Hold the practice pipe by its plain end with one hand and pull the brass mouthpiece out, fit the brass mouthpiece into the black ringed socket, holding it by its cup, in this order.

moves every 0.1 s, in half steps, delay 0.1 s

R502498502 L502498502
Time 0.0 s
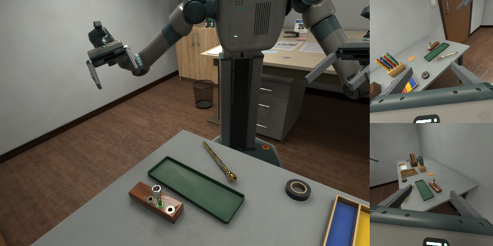C532 R438566424541537417409519464128e428593546 L594573392419546463470521593128e674609462

L498498500498500498500
L492496496494500496500
L478494488490500490500
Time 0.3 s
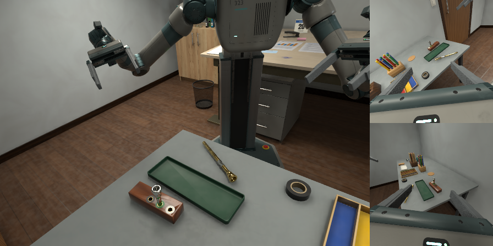C532 R438567424541537417409519464128e428593546 L594573392419546463470521593128e673609461

L462490481484500484500
L447486473476498479500
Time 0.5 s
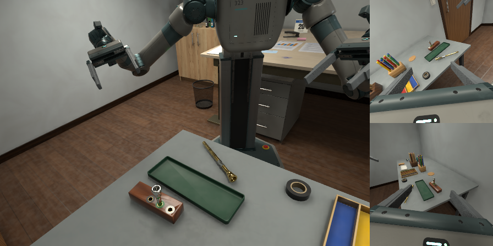C532 R438567424541537417409519464128e428593546 L592572392420547462470524592128e673609460

L435484467469498473500
L429484464467500469500
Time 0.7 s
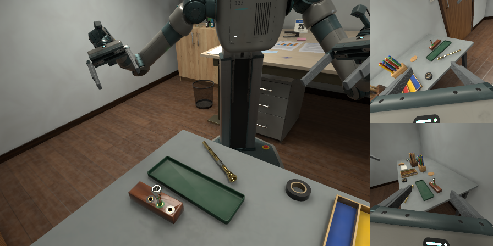C532 R438567424541537417409519464128e428593546 L588572389423549459472531591128e670607456

L427484464469500467500e442466429
L427486466469502467500e438464431
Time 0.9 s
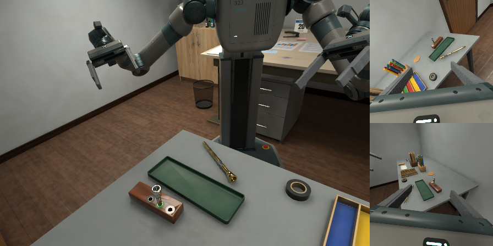C532 R438567424541537417409519464128e428593546 L582571386428552454475542587128e667605451

L429490470471502465460
L429492474471502463460
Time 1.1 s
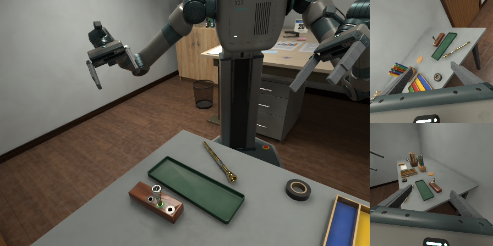C532 R438567424541537417409519464128e428593546 L575570383433554450480552583128e661602445

L431494476473502461460
L431496478475504461460
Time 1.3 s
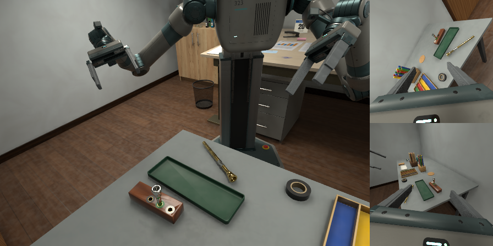C532 R438567424541537417409519464128e428593546 L569569380438557446487561578089e657598439

L432500480479504460463
L434502483481506460500e457426437
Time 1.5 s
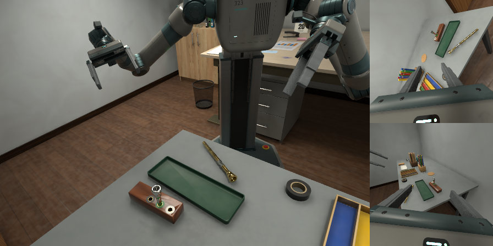C532 R438567424541537417409519464128e428593546 L563569378445559441495568573050e652594434

L434506487483506458500e470406431
L438508491483506458500e476392431
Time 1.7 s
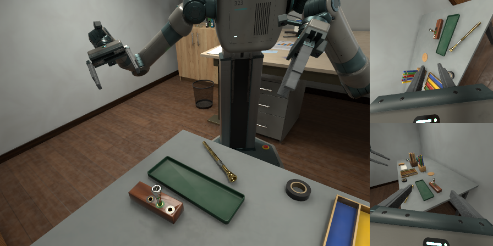C532 R438567424541537417409519464128e428593546 L557569376451562439504572570042e647589429

L440512495485508456500e465392437
L440516499489510456500e451398445
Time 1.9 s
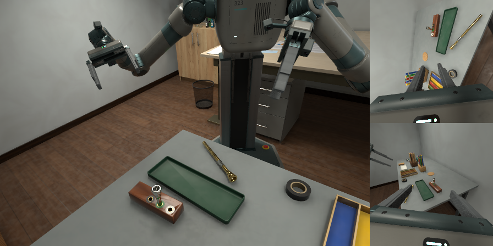C532 R438567424541537417409519464128e428593546 L551570375458565436515574566042e645580423

L440520501491510456500e441400451
L440524505495510456500e435396455
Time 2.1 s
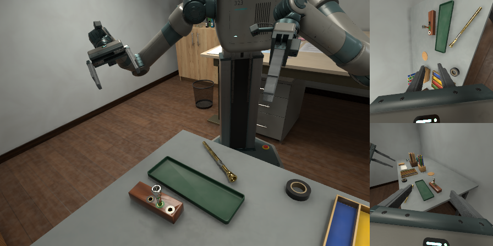C532 R438566424541537417409519464128e428593546 L546571375465567434526574562042e641571418

L440526509497512456500e431392462
L442530515499514456500e427388468
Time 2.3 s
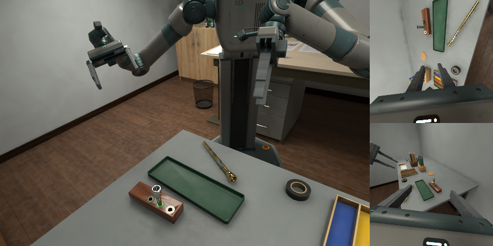C532 R438567424541537417409519464128e428593546 L540574375472570434537571560042e636562414

L446536519501514456500e421388476
L449542525503514458500e418390484
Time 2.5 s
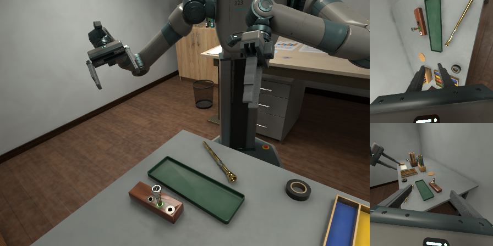C532 R438567424541537417409519464128e428593546 L535576376479572434548566557042e630553411

L451544529505516458500e410406494
L451550535507516458500e406438504
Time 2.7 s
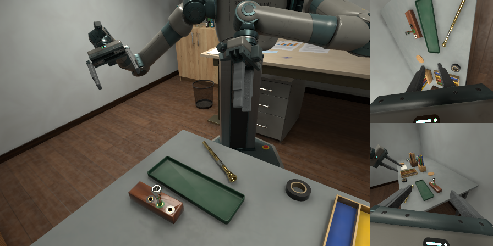C532 R438567424541537417409519464128e428593546 L531580377486575435559559556042e623543409

L453554539511518458500e398476514
L453562547513518460500e398500520
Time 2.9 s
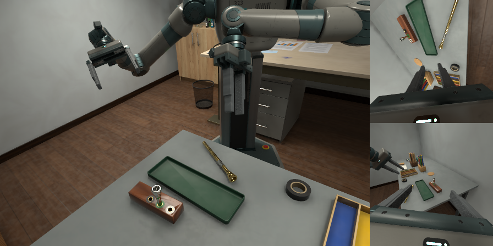C532 R438567424541537417409519464128e428593546 L526584380493577437568550553042e615537409

L455566551515520462500
L457574559517520464500
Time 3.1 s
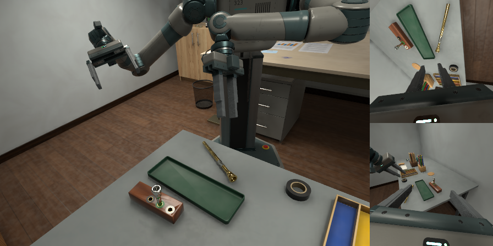C532 R438566424541537417409519464128e428593546 L522589383500580440576539551042e606536411

L459578565519522464500
L464584569519522466500
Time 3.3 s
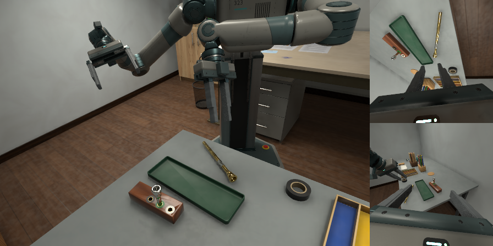C532 R438567424541537417409519464128e428593546 L518596388505582443583528548042e599537413

L468588569519522470500
L475588557515518476500
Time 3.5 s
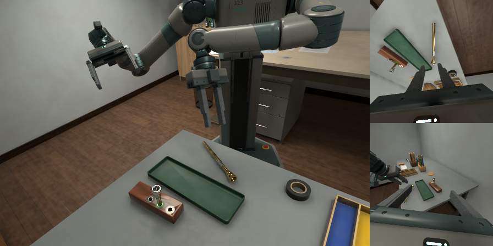C532 R438567424541537417409519464128e428593546 L515603393511585448588516544042e591539415

L483588542514514484500
L491578524508508490500
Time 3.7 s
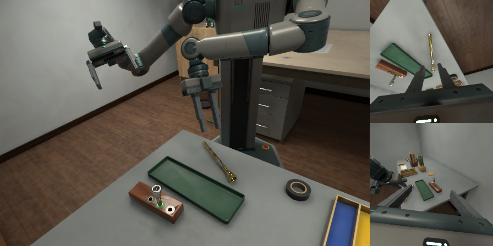C532 R438567424541537417409519464128e428593546 L512611398515586451592506539042e586542418

L498568508506504496500e486546516
L502552500502502498500
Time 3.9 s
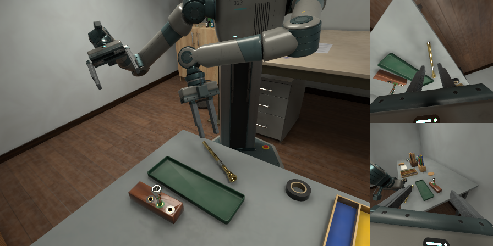C532 R438567424541537417409519464128e428593546 L511618401517587454593501537042e583546420

L506536496
L504522498
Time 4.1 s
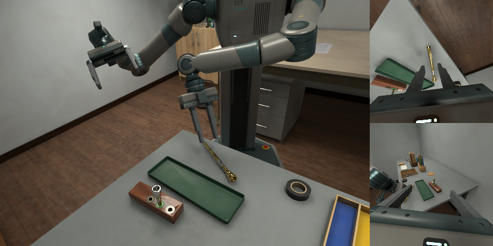C532 R438567424541537417409519464128e428593546 L511623401518587454593500536042e582550421

hold
hold
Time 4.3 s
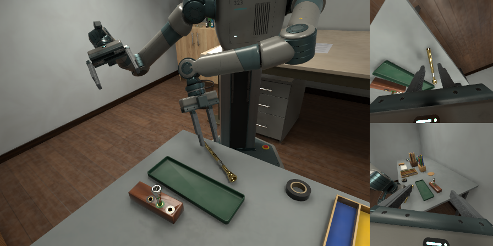C532 R438567424541537417409519464128e428593546 L511626401518587454593500536042e582551422

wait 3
L502496502
L504494502
hold
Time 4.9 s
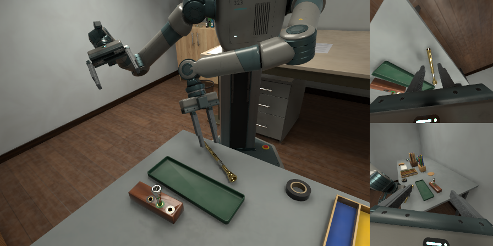C532 R438567424541537417409519464128e428593546 L511626400518587454593500536042e582551422

hold
hold
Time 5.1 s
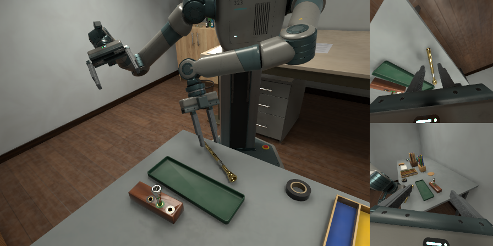C532 R438567424541537417409519464128e428593546 L511626400518587454593500536042e583551421

L502498502500500500490
L502500502
L502506502
L502510502
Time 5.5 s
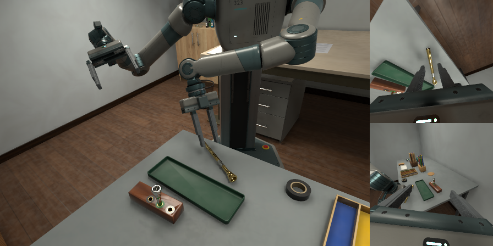C532 R438567424541537417409519464128e428593546 L511626400518587454593500536042e583551421

L502512502
L502512502
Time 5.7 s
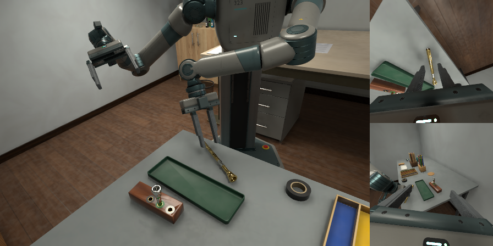C532 R438567424541537417409519464128e428593546 L511627400518587454593500536041e582552422

L502512502498500502500
L502512502
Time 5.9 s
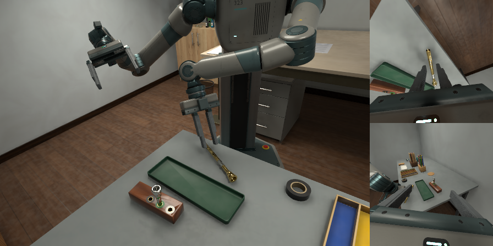C532 R438567424541537417409519464128e428593546 L511628400518587454593500536032e582552422

L504514502
L504514502
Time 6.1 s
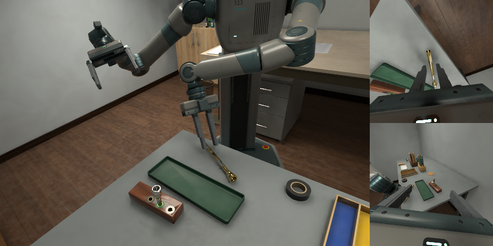C532 R438567424541537417409519464128e428593546 L511629400517587454593500536032e583553422

L502514500
L502512500
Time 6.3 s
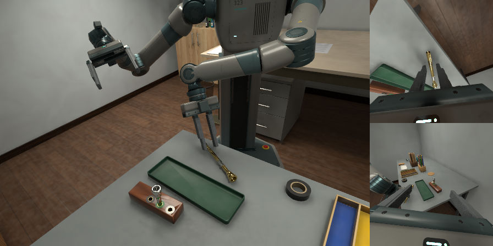C532 R438567424541537417409519464128e428593546 L511631400517587454593501536032e583554422

L500510502
L502510502
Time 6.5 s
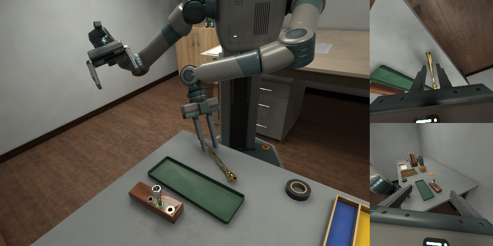C532 R438567424541537417409519464128e428593546 L511632400517587454593501536032e583554422

L502510502
L502510502
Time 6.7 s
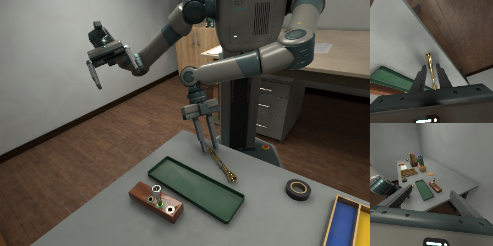C532 R438567424541537417409519464128e428593546 L511633400517587454593501536032e582555423

L502510502
L502498502
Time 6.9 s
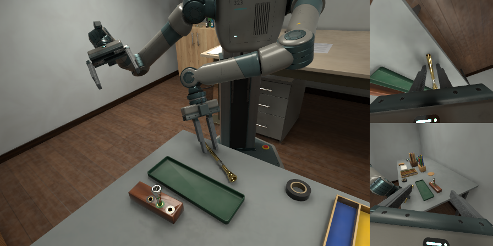C532 R438566424541537417409519464128e428593546 L511633400517587454593501536032e582555423

hold
hold
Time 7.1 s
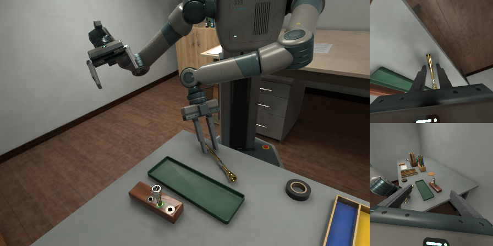C532 R438566424541537417409519464128e428593546 L511633400517587453593500536032e582555423

hold
hold
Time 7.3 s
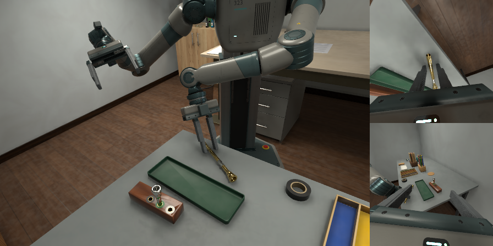C532 R438567424541537417409519464128e428593546 L511633400517587454593500536032e582555423

hold
L502498502500500500468
hold
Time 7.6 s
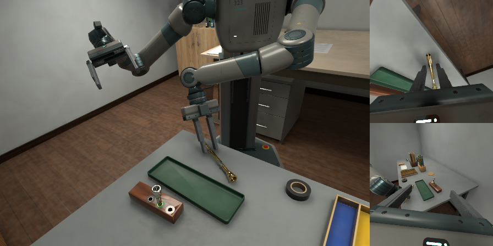C532 R438567424541537417409519464128e428593546 L511633400517587454593501536032e582555423

hold
hold
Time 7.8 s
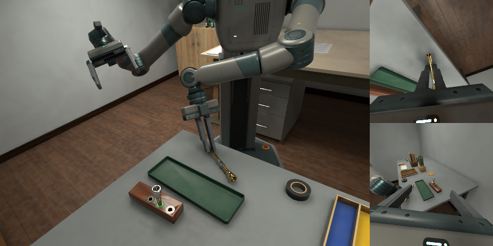C532 R438567424541537417409519464128e428593546 L511633400517587454593501536012e582555423

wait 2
R512502498502500498500 L502492502
R524508491506500494500 L502484500
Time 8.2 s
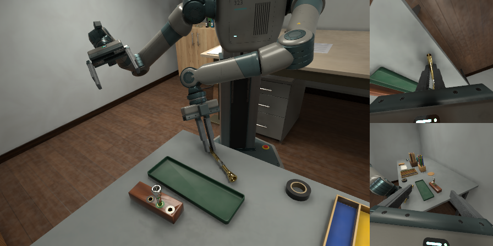C532 R438567424541537417409519464128e428593546 L511633400517587454593500536012e582555423

R546520481512498488500 L506470500500502500500
R565530471518498482500 L514460498498506500500
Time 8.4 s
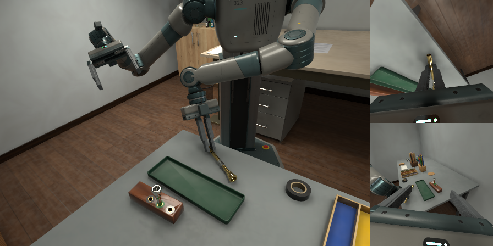C532 R439567423541537417409520464128e428593546 L511633401517587454593500536012e582555423

R587540460522496478500 L528456497496514500500
R603544456527496473500 L544460497496522498500
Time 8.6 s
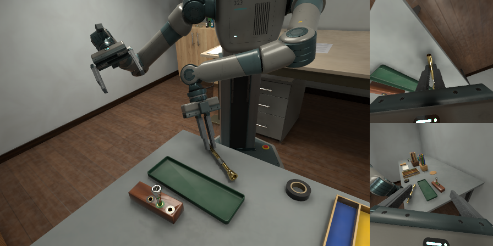C532 R444570421544539419410527464128e427592544 L512630400517587454594500535012e584553421

R611546452529498471500 L560466493494530498500
R615544451533498471500 L572474490494536496500
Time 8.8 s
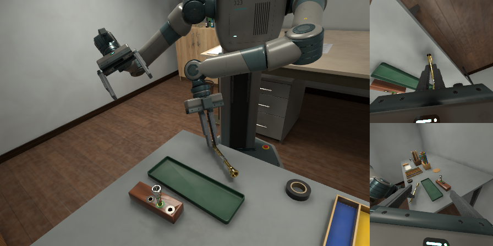C532 R452574417548541423413536466128e426591541 L515627400514587452596501529012e588550419

R615542449533498473500 L580480488492540498500
R615538449533498473460 L584482490492540498500e603474468
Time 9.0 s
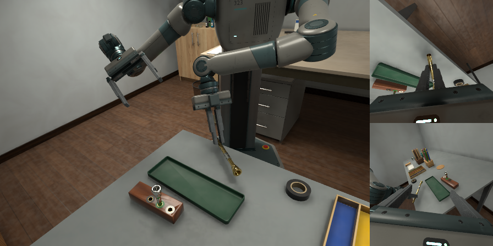C532 R461578413552544427417546469128e423589536 L520624399509586449598501519012e595547415

R615536449535500475460 L584482490492540498500
R615534451537502475460 L582482492492540498500
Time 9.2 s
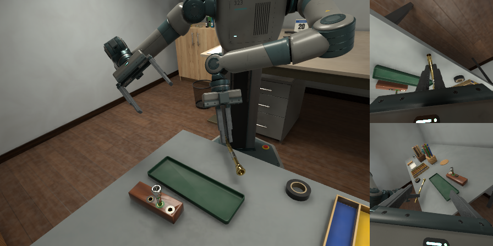C532 R471581408556547432421555474111e421587529 L527623398503584446600501507012e605544412

R615530451540502477464e511508380 L582482492492542498500
R615528451540502479500 L582484492492542500500
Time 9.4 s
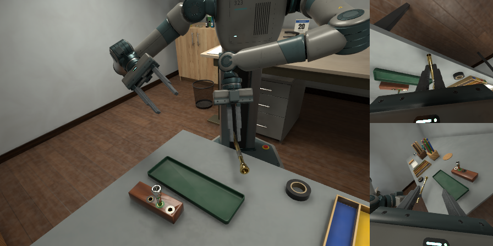C532 R481585404559550437425564480071e420586521 L534622397497583445600500495012e614542410

R617522449540502481500 L582484492492542500500
R617518451540502483500 L582484492492542500500
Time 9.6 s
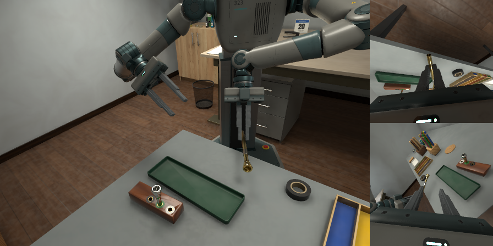C532 R490588399562553443430570489052e422588510 L541620396489582444598500482012e625539408

R617516451540504483500 L582482492492542502500
R617514451542506485500 L582482494494542502500
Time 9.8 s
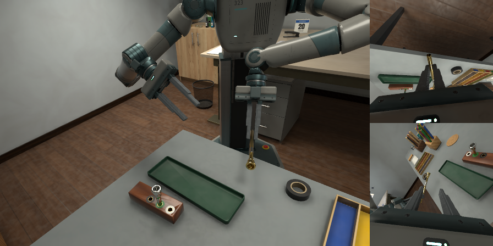C532 R500590395565556449434575498052e426590499 L548619395482581444595500469012e635536408

R617510451542506487500 L582482494494540502500
R617506451542508489500 L582480496492540504500
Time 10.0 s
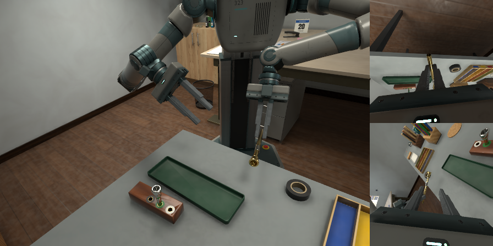C532 R510591391567559455438578508052e431592488 L554618394475579445591500458012e647533409

R615502453542508491500 L582482496492542504500
R615500455542508493500 L582482496492542504500e645478555
